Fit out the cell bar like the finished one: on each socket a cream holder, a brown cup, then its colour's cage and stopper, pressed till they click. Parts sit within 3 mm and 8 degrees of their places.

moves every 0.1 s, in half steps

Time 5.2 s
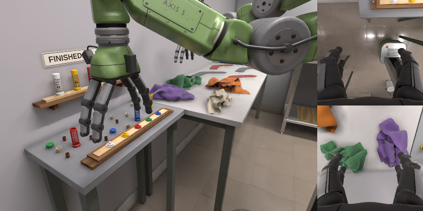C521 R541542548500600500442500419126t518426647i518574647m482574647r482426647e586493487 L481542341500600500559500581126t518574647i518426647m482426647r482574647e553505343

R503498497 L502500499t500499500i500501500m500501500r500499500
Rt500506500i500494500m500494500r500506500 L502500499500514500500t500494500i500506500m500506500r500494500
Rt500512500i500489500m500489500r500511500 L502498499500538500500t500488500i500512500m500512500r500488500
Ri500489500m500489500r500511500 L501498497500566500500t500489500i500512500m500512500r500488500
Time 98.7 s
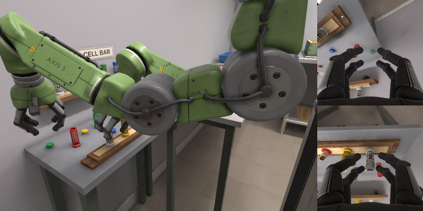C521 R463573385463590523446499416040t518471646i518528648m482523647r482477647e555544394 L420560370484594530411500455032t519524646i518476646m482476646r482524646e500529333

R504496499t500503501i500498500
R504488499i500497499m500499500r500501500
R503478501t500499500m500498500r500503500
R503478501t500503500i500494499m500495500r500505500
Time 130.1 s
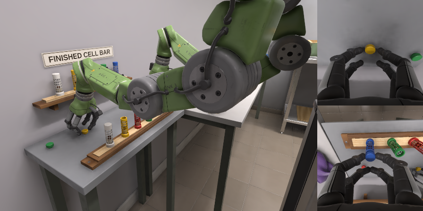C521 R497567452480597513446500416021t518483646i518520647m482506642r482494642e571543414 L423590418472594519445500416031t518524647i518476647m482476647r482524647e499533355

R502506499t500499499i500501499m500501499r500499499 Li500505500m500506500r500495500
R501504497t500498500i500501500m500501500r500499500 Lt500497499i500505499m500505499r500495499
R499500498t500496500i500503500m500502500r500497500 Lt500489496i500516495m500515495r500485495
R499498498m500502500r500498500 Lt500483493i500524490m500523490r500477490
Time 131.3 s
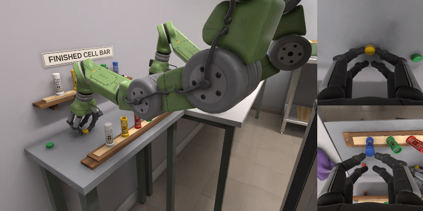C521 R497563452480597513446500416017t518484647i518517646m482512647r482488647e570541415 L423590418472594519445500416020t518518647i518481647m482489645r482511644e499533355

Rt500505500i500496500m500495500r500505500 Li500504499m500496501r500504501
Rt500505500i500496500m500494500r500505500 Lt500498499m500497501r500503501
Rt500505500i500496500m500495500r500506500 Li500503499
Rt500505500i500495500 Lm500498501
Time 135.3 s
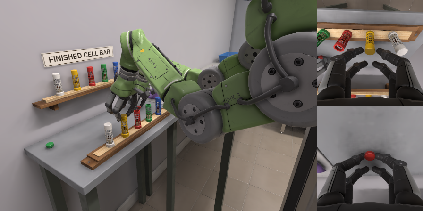C521 R471590480471594518446500416019t519482646i518518646m482508642r482494642e554543428 L466567405471594518445500416030t518523646i518476647m482485644r482516644e526536334

Rt500512496i500483494m500494498r500506498 L502476499t500498500i500503500m500498502r500502502
Rt500509497i500487496m500499501r500501501 L501478497t500495500i500505500m500502501r500498501
Rt500508498i500489497m500502501r500498502 L501486497i500505500r500497501
Rt500506499i500491498m500504502r500496502 L502494499t500495500i500505500m500504500r500496500
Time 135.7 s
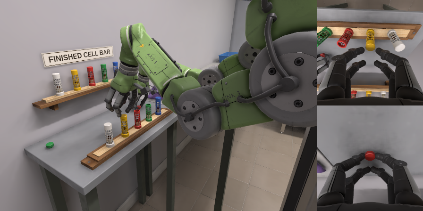C521 R471590480471594518446500416020t519482646i518518646m482508643r482494643e554543428 L466564405471594518445500416023t518519646i518480647m482482646r482518646e526534335

Rt500505499i500493499m500505502r500495502 L502496499t500496500i500505500m500504500r500496500
Rt500504499i500494499m500505502r500495502 Lt500496500i500505500m500504500r500496500
Rt500503499i500495499m500505502r500495502 Lt501496500i500505500m500504500r500496500
Ri500496498m500504501r500496501 Lt501496500i500505500m500504500r500496500
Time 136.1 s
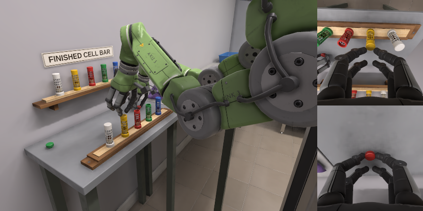C521 R471590480471594518446500416021t519482647i518519647m482513645r482489645e554543428 L467563405471594518445500416013t518514646i518485647m482487646r482513646e526534335

Rt500502499i500496499 Lt500496500i500505500m500504500r500496500
Ri500497499m500502500r500498500 Lt500496500i500505500m500504500r500496500
Rm500502500 Lt500496500i500505500m500504500r500496500
Rr500498500 Lt500496500i500505500m500505500r500496500
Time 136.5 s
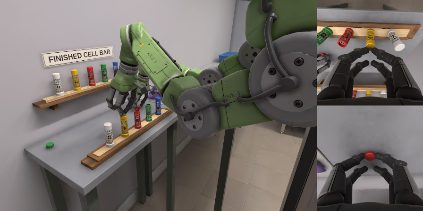C521 R471590480471594518446500416021t519482647i518519647m482516646r482486645e554543428 L467563405471594518445500416002t518509646i518491647m482491646r482509646e526534335

R501498497t500505498i500492497m500496499r500504499 Lt500496500i500505500m500505500r500496500
R501488491t500518492i500474488m500478490r500521490 L502506499t500499500i500502500m500501500r500499500
R502478487t500531483i500457474m500461476r500538476 L502514499t500489495i500516492m500515492r500484492
R501472485t500539475i500448460m500457465r500543465 L501520497t500476485i500534477m500533477r500466477
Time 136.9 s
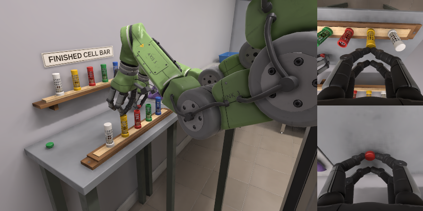C521 R471588479471594518446500416018t519483646i518517646m482506642r482496641e554543427 L467564405471594519445500416000t518507646i518494646m482494646r482507646e526534335

R502472480m500463469r500537469 L501526496t500465474i500546459m500546459r500453459
R502472470t500539475m500463470r500537470 L501532497t500464472i500548455m500548455r500452455
R503472459i500448460 L501538497t500465473i500547456r500453456
R501472453 L501540497m500547456
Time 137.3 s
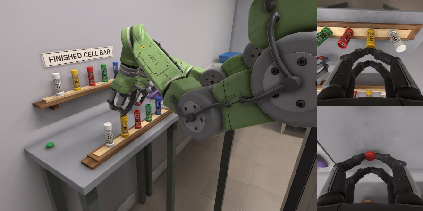C521 R472582473471594519446500416017t519484646i518517646m482506641r482497641e555543425 L467565405471594519445500416000t518504644i518496645m482496645r482504645e526535335

R502470451 Lt500466474i500547458m500546457r500454457
R505464433 L499518498t500477484i500536473m500535472r500465472
R507456413 L497496497t500500498i500507495m500507494r500493494
R507452401 L479486494501500502500t500518502i500483502m500483501r500517501
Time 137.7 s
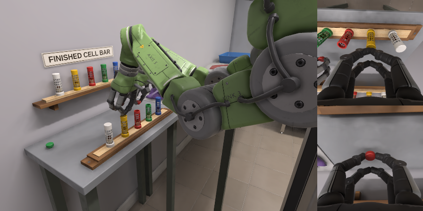C521 R473574459471594519446500416017t519484646i518517646m482506641r482497641e558543419 L467565405472594518445500416000t518506644i518496645m482495645r482505645e526534336

R509450396e506504466 L456482489504500505500t501519502i500480502m500480502r500520502e496496501
R512452391 L427494484505500509500
R514458390 L404512479505500509500
R511468395 L392524479506500511500t500502500
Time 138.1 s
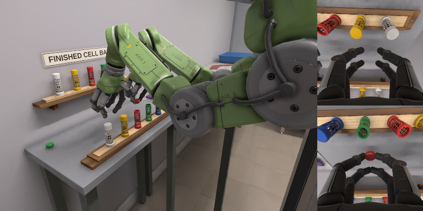C521 R475565438471594519446500416017t519484646i518517646m482506641r482497641e560543412 L453564403468593521445500416030t519524646i518477647m482477647r482523647e521534337

R510480404 L390530480506500511500i500498500m500499500
R508496423499500498500 L391534482506500511500
R506508447 L392534481506500511500
R506512473 L392536481508498510500
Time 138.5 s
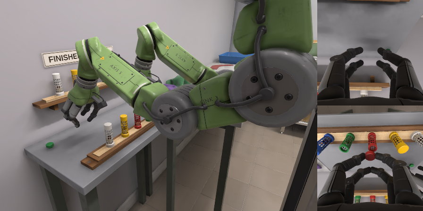C521 R476563422471594519446500416017t519484646i518517646m482506641r482497641e561543407 L430571399463590524445500417033t519524646i518476647m482476647r482524647e512537340

L394538481506498511500
R502500499 L397540482506500511500
L406540483506500511500
L426536487505500509500
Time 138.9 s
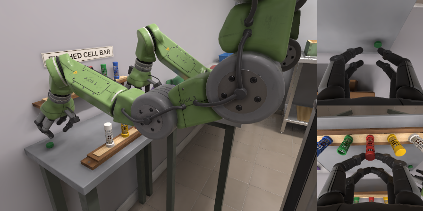C521 R477564421471594519446500416017t519484646i518517646m482506641r482497641e562544407 L408579396458586528445500416033t519524646i518475647m482476647r482524647e501537342

L451528491
L477516495501500504500
hold
L502498499
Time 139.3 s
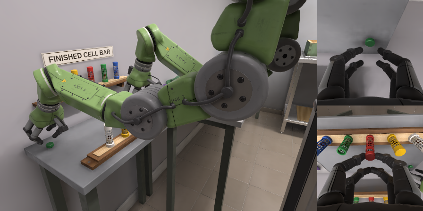C521 R477564421471594519446500416017t519484646i518517646m482506641r482497641e562544407 L401583394456585529445500416033t519524646i518475647m482476647r482524647e498537342

hold
L503500501
R502504499 L504514501
R502508499t499530483i500457473m500470479r500529479 L504528501
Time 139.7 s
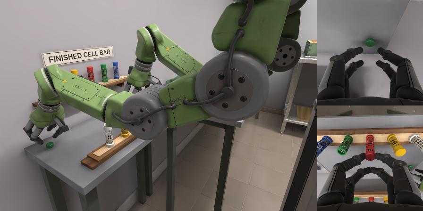C521 R477564421471594519446500416017t519484646i518517646m482506641r482497641e562544407 L401584394456585529445500416033t519524646i518475647m482476647r482524647e498538342

R502508499t500511496i500483494m500488495r500511495 L504530501
R502508499t500499500i500500501m500500501r500500501 L503520501t500498500i500503500m500503500r500497500
R503508501t501499500i500501500m500501500r500499500 L502510499t500496500i500505500m500505500r500495500
R503508501t500498499i500501499m500501499r500499499 Lt500496500m500505500r500494500
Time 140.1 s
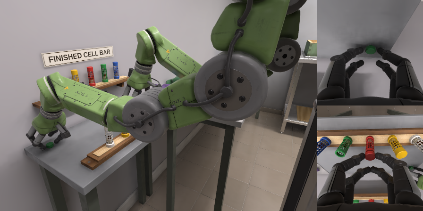C521 R477566421471594519446500416022t519482646i518519647m482508643r482495642e562545407 L401589395456585529445500416029t519523646i518477647m482478647r482522647e498539342

R502504499t500499500i500501499m500501499r500499499 L502498499t500496500i500505500m500505500r500495500
R504502499t500497500i500503500m500503500r500497500 Li500505499m500505499r500495499
R504500499t500497500i500503500r500498500 Lt500488496i500518493m500519493r500482493
R504496499i500502500m500504501r500496501 Lt500480491i500529486m500528486r500472486
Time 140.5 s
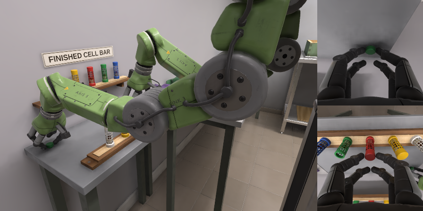C521 R477567421471594519446500416027t519479646i518522647m482510642r482492642e563545407 L401589394456585529445500416020t519519646i518482646m482486645r482514645e498539342

R502484499t500499500m500508502r500490503 Lt500481492i500526488m500523488r500477488
R502476499t500501501i500497500m500505504r500494505 Lt500484494i500522491m500511495r500488495
R502478499t500503501i500495500m500502504r500497504 Lt500487495i500519493m500507497r500493497
R502486499m500500502 Lt500488496i500516494m500505499r500495499
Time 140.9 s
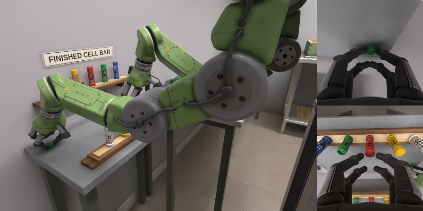C521 R477564420471594519446500416025t519479646i518521646m482516646r482485646e561543407 L401589394456585529445500416019t519518646i518483646m482494642r482506642e498539342

Rt500505500i500495500m500496500r500504500 Lt500490497i500514495m500503499r500497499
Rt500505500i500495500m500495500r500505500 Lt500492497i500512496m500501500r500499500
Rt500505500i500495500r500505500 Lt500493498i500509498m500499501r500501501
Rt499505500i500495500m500496500r500505500 Lt500495499i500507499m500497502r500503502
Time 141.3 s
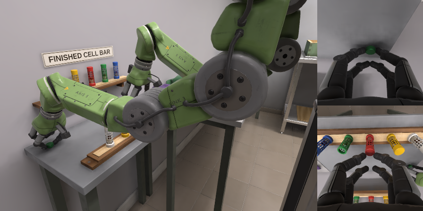C521 R477563421471594519446500416014t519485647i518515647m482512647r482490647e561543407 L401589394456585529445500416019t519518646i518483646m482493643r482507643e498539342

Rt499505500i500495500m500495500r500505500 Lt500496499i500505499m500495502r500505502
Rt500505500i500495500m500495500r500505500 Lt500497499i500505498r500505501
Rt500505500i500495500m500495500 Lt500497499i500504498m500495501r500505501
Rt500505500i500495500m500495500 L504496501t500494498i500508497m500501499r500499499
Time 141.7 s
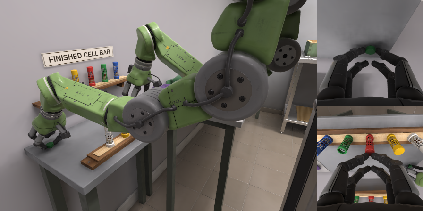C521 R477563421471594519446500416002t518491647i518509647m482508647r482494647e561543407 L401589394456585529445500416021t519519647i518482647m482489645r482512645e498539342

R504506499t500505500i500495500 L509486503t500482492i500526488m500519490r500480490
R504512499t500504498i500493497m500491496r500509496 L515474506t500469482i500543473m500537475r500463475
R504518499t500517491i500476486m500473485r500527485 L522466509t500461475i500551460m500541466r500459466
R504524499t500530479i500459468m500457466r500543466 L528464514i500551460m500538468r500462468
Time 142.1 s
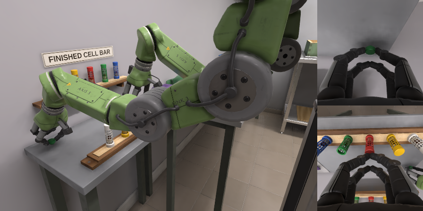C521 R477564420471594519446500416000t518495646i518505646m482506647r482495647e561544407 L404585395455585529445500416017t519516645i518483646m482495641r482505641e500539342

R504530501t500536471i500452455m500450451r500550451 L538468519m500538469r500462469
R503536501t501536473i500453457m500451452r500549452 L546468525i500552460
R502538499t501534473 L551470527
R504536499t501534475i500454459m500452454r500548454 L554474528
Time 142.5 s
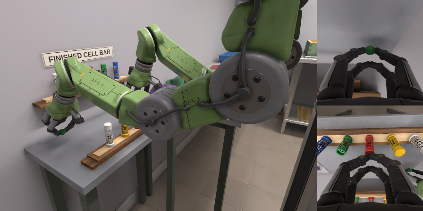C521 R477564420470594519446500416000t517496644i518505644m482504646r482496646e561544407 L413578400455585529445500416017t519516645i518483646m482496641r482505641e505539342

R504516501t501522485i500466475m500464471r500536471 L554476528
R503492503t501496499i500497496m500496494r500504494 L557478532e532508500
R506474517500496500500t501476502i500522502m500523500r500477500 L572472537e534508499
R510458537501490502500t501475502i500526502m500525501r500474501 L588468542
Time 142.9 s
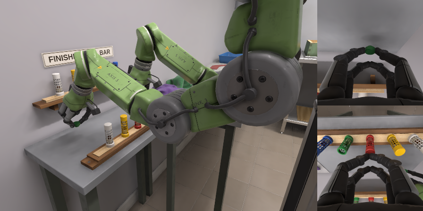C521 R477563422472594518447500415000t518490644i518506643m482507644r482493644e561543407 L425573406455585529445500416017t519516645i518483646m482496641r482505641e512540342

R520458567501482502500 L600464547
R523462594501474502500t500491501m500512501 L604468547
R524468608501470502500 L603470550
R522472611502470499500 L599474549
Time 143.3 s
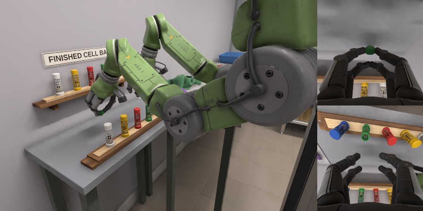C521 R481555438468594513461499408044t519470647i518530646m482529647r482470647e562539413 L446567416455585529445499416017t519516645i518483646m482496641r482505641e520539341

R523478613502470499500 L599478549
R522482611500468500500 L599480549
R525486606500470500500 L601482549502500499500
R524488597503472501500 L601484549
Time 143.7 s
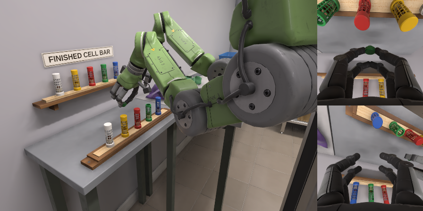C521 R485551461467594505483499402045t519469647i518530646m482530647r482470647e561535424 L466562426455584529446499416017t519516645i518483646m482496641r482505641e525538343

R520496578503478501500 L600490547
R512502555503484501500 L591496543
R507504527502492499500 L570508532
L547516520
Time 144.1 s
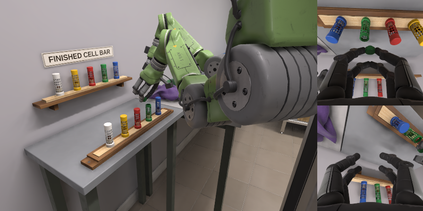C521 R488551474466594501495500400045t519469647i518530646m482530647r482470647e560532430 L484562435455584529446499416017t519516645i518483646m482496641r482505641e529536346

L524514509
hold
hold
hold
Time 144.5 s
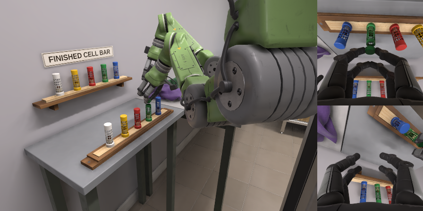C521 R488551474466594502495500400045t519469647i518530646m482530647r482470647e560532430 L487564436455585529446500416017t519516645i518483646m482496641r482505641e530537347

hold
hold
L501504496
L501508496t500471484i500543473m500530479r500469479
L501510496t500489496i500517494m500512494r500488494
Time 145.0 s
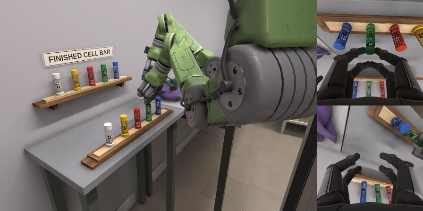C521 R488551474466594502495500400045t519469647i518530646m482530647r482470647e560532430 L487565436455585529445500416017t519516645i518483646m482496641r482505641e530537346

L501508497t500501500i500500501m500500501r500500501
L501508497t500501500i500499500m500499500r500501500
L501508497t500502499i500499499m500499499r500501499
Lt500502500i500499499m500499499r500501499
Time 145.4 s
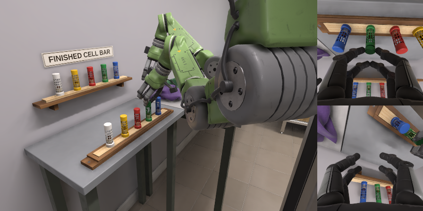C521 R488551474466594502495500400045t519469647i518530646m482530647r482470647e560532430 L487567436455585529446500416022t519519646i518480647m482493642r482507643e530537346

L501502497t500503500i500497500m500498500r500502500
Li500497500m500498500r500502500
L502496499i500498500m500495501r500505501
L502484499m500490503r500510503
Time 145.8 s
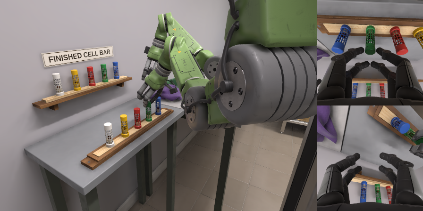C521 R488551474466594502495500400045t519469647i518530646m482530647r482470647e560532430 L487567436455585529446500416028t519522646i518478646m482491642r482509642e530538346

L501474497t500499501i500503500m500494504r500505504
L501476497t500497501i500505500m500498503
L501486497m500501502
Lt499496500i500505500m500503501r500497501
